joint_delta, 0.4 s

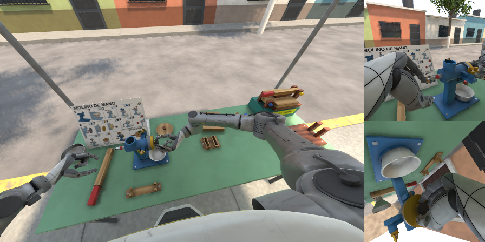R joints 48 41 -70 91 146 -47 139, 510 43 168, 21 97 15, -79 26 -55, 25, tips 15 29 134, 25 70 135, 7 70 135, -11 46 61. L joints -26 50 9 131 89 -37 -1, 422 334 212, 17 -67 -72, -93 13 -34, 20, tips 14 -25 134, 17 -76 135, 7 -47 80, -10 -43 71. Torso joints 824. Base. Head -12 49. Camera 130 -14 760, 64 -13 -75, -20 -98 0

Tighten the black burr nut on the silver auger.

R498499502499500499497508t500495500i500505500m500505500r500499500 L500500500500500500500501t500500500i500500500m500500500r500500500 B500500500 E500500
